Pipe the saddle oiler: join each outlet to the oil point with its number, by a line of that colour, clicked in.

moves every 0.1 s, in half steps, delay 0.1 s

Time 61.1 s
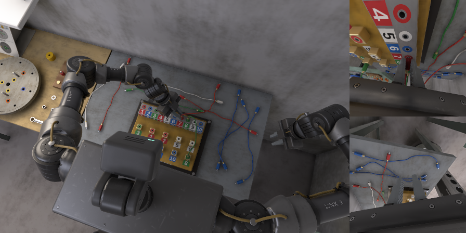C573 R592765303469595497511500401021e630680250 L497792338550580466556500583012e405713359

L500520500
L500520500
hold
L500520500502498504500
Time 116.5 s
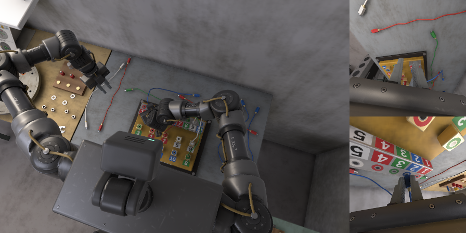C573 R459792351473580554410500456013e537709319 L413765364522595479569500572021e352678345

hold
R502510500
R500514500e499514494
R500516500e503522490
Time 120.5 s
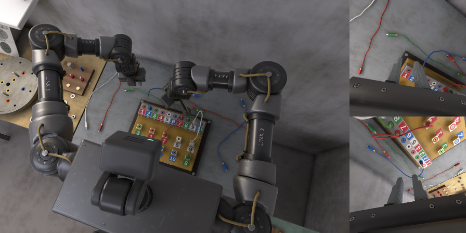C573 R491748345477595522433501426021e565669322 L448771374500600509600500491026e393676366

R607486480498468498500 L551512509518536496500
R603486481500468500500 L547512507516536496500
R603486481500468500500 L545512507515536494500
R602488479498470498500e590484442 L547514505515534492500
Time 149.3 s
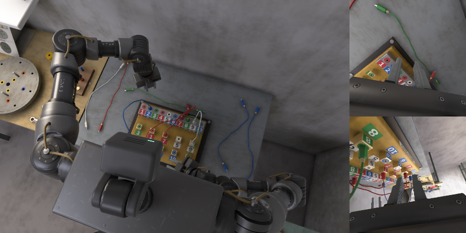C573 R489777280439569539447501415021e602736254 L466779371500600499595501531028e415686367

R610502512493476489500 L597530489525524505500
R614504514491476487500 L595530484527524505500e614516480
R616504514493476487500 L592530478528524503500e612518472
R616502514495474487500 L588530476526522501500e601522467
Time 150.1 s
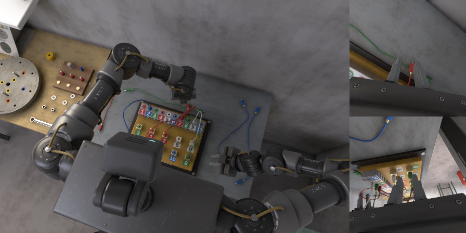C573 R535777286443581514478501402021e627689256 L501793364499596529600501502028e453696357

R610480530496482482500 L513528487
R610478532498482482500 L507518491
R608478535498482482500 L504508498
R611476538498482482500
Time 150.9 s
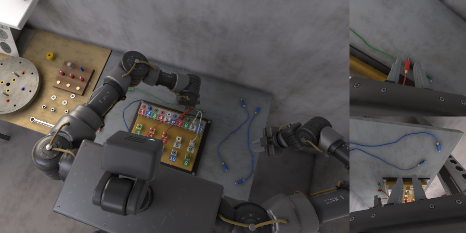C573 R579768299462593499503501400021e630671252 L504798361499595530600501502028e455700354

R569484523501490488500
R544490515499492492500
R523496508499496494500
R506498503
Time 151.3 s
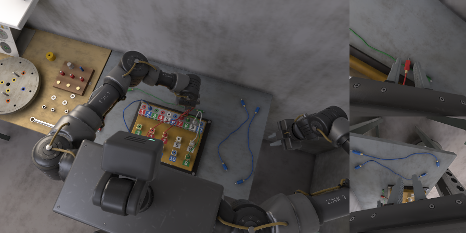C573 R592765303469595497511500401021e629669254 L504798361499595530600501502028e455699354

hold
hold
hold
L502508496502502500500
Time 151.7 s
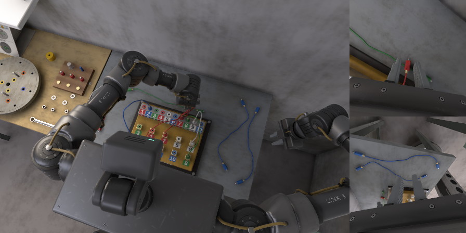C573 R592765303470595497511500401021e629668254 L504798361499595530600501502028e455699354

L503516494
L507528489504502500500
L509534487
L505534487504502500500
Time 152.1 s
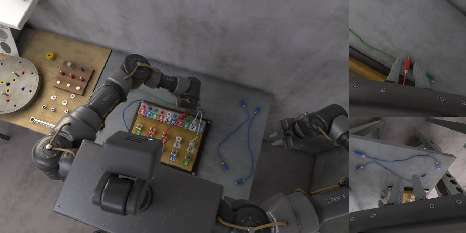C573 R592765303470595497511500401021e629668254 L505804360499595532600500501028e457703352

L501528492
L500520496
L500514496
hold
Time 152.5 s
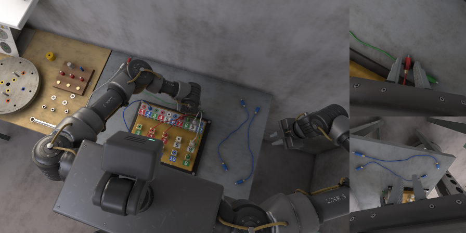C573 R592765303470595497511500401021e629668254 L505808358499594533600500500028e458707350

L500502500
hold
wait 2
L500500500500500500472
hold
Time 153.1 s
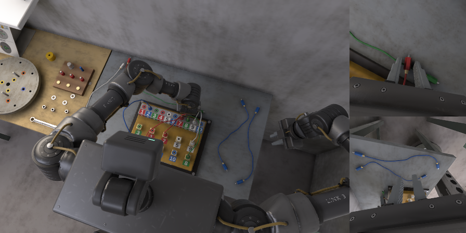C573 R592765303470595497511500401021e629668254 L505809358500594533600500500023e458707350

hold
hold
hold
hold
L502494502498500498500
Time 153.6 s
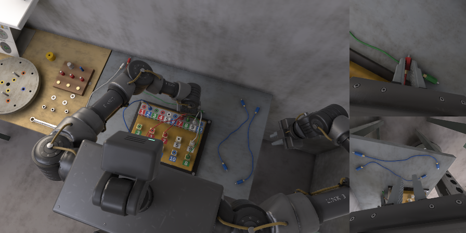C573 R592765303470595497511500401021e629668254 L506809358499594533600500500013e458707350

L509490505496500498500
L517482510490502499500
L529474511486504502500
L541468506480506500500
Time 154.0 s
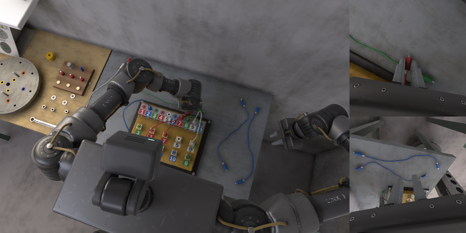C573 R592765303470595497511500401021e629668254 L510804360500597525600500498013e459704350

L550464497476506501500
L553458488470506501500
L552452482466506504500
L546436481462502506500
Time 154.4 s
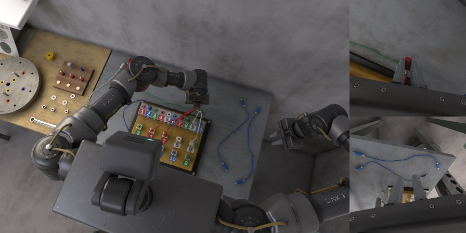C573 R591764303470595497511500401021e629669254 L518798358505599509599496490012e462700350

L538416482457494511500
R510504497 L532400482453490513500
R510506499 L509502491498502504500 B500500500
hold
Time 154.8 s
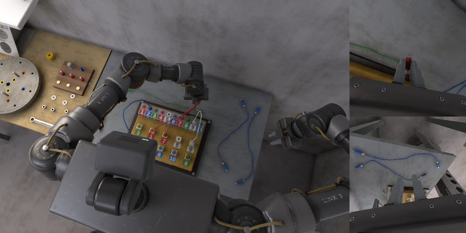C573 R591764303470595497511500401021e629668254 L517796360510599509599490490012e457699353

hold
hold
R500500500
L506488499
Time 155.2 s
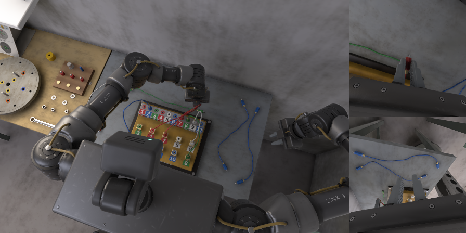C573 R591764303470595497511500401021e629668254 L517797358509599507599492487012e459699352

L506490499
hold
L506492499
L504492498
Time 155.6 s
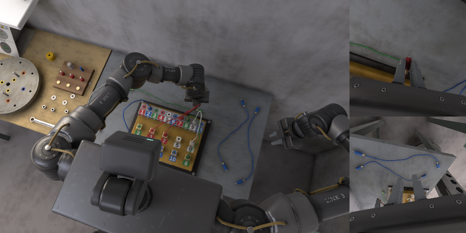C573 R592765303470595497511500401021e629669254 L517797358508599507599493488012e458699352

L502492498
L504492498493494507500
L504494500
L504496500
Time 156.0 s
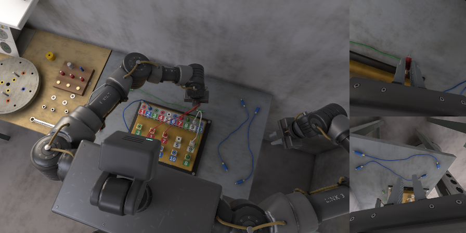C573 R591765303470595497511500401021e629668254 L517797358507600506599493489012e458699352

hold
L500494500495498507500
L496494502495502507500
L488496505495510509500
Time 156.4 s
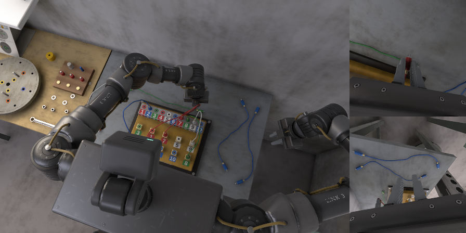C573 R591765303470595497511500401021e629669254 L516798358506600505599494487012e458699352

L479498508497518508500
L469500511497524510500
L461504514497528508500
L465508514493528509500
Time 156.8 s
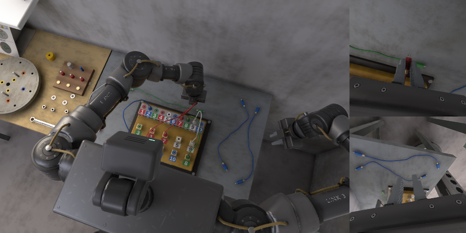C573 R592765303470595497511500401021e629669254 L510798360501600502595500469012e457698353

L471510511489522509500
L481510506481512510500
L488512503475504513500
L494512501473500513500
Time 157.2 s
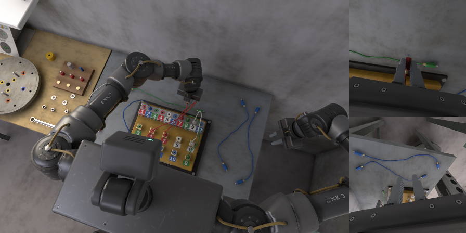C573 R592765303470595497511500401021e629669254 L506800362494599489592501462012e462699350

L496514496475498513500e579528429
L500508498481496508500e574534424
L506498503488498503500e547520449
L504496502492498503500e516502482
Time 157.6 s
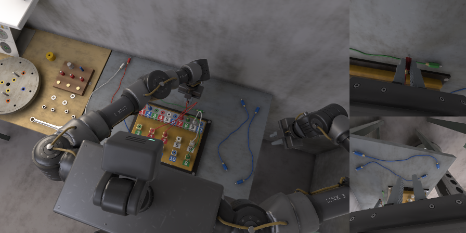C573 R592765303470595497511500401021e629669254 L506802361488596475593502463012e476705337

L496500500494500503500
hold
hold
hold
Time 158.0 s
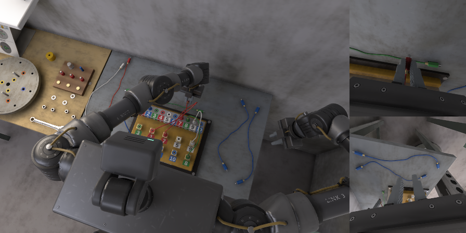C573 R592765303470595497511500401021e629669254 L506802362487595473593502463012e476704337

hold
L498496498498494500500
L498492498496488502500e493490511
L498486500494480503500e492484517
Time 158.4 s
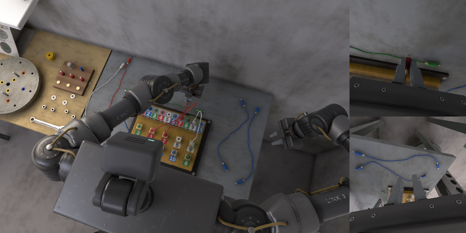C573 R592765303470595497511500401021e629669254 L506801361488595471594502466012e475704338

L498480498492474503500e486482522
L498472496488468503500e483478526
L497464492486466503500e479476528
L499452490482466502500
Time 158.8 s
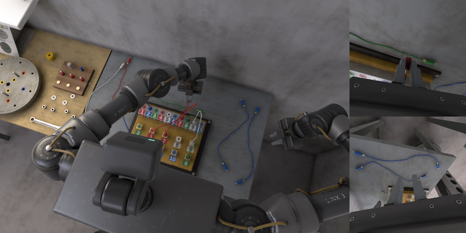C573 R592765303470595497511500401021e629669254 L506796360493592462599503487012e472699343

L501440490480468502500
L503430488478472500500
L506422483476474499500
L504420481476478499500e467456534
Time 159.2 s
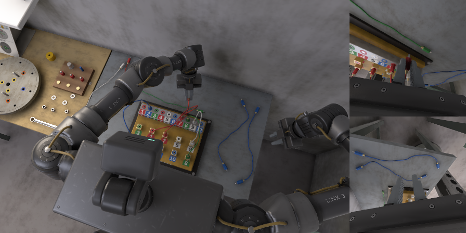C573 R592765303470595497511500401021e629669254 L507782358502586448600502508012e467692349

L498422482476482499500e460454537
L490422481478488498500e454454535
L484424480480492498500e450454536
L482426478483496496500
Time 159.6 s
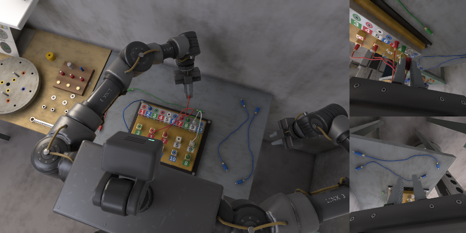C573 R592765303470595497511500401021e629669254 L505765354509576436598503518012e458683357

L482434480486498498500
L484454486488500497500
L491470489
L495486494
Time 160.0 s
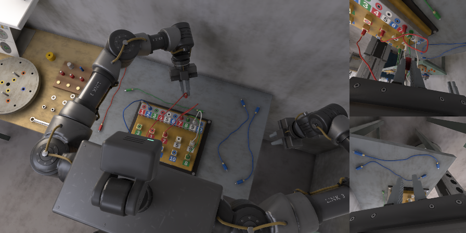C573 R592765303470595497511500401021e629669254 L502756351511571431598503518012e450677361

L500496498498500500500
hold
hold
hold
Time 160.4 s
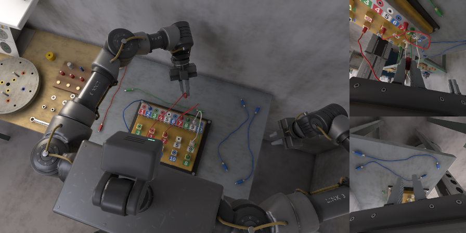C573 R592765303470595497511500401021e629669254 L502756351511571430598503518012e450677361

L490506501500502500500
L480514500500504500500
L460530502498508498500
L444544502498512498500
L428558506496512498500
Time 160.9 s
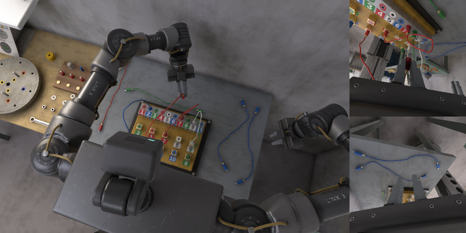C573 R592765303470595497511500401021e629669254 L495761351507570429599502513012e447680362

L420566505496512498500
L418572505496508496500
L426570502498506498500
L443564492500504498500
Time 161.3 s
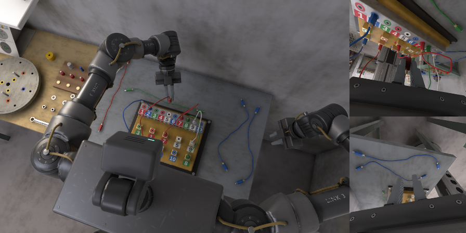C573 R592765303470595497511500401021e629669254 L481774352505568426600501507012e441688363

L462556484
L484544478
L495536476500500500500
L502524480
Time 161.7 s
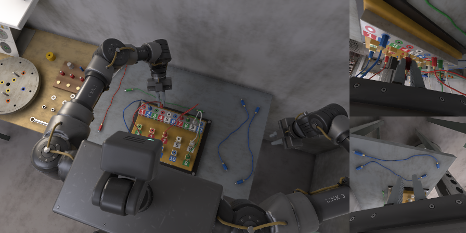C573 R592765303470595497511500401021e629669254 L474785348504568426600500505012e437694362

L500516486
hold
hold
hold
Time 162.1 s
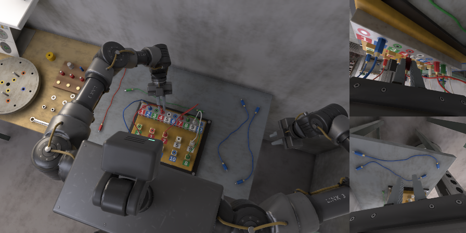C573 R592765303470595497511500401021e629669254 L474788346504568426600500505012e437696362

L500504498
L500510496
L500512498
L500512500
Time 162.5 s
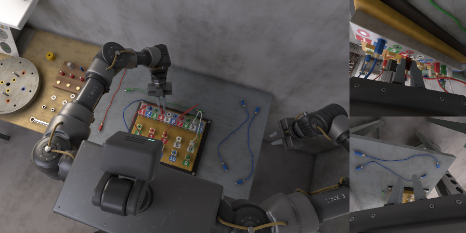C573 R592765303470595497511500401021e629669254 L474789346504567426600500505012e437697362

L500514500
L500514500
L498512498
hold
